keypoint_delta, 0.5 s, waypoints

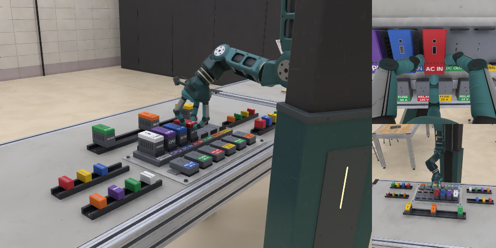R 23 362 1111, -14 98 14, 94 9 34, 30, tips 0 -25 151, 23 13 151, -16 9 148. Base. Camera 1245, 1 31 95, 100 -2 0

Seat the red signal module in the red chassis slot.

R495517506522503498494499488t501535478i457475465m535480470 B500500500
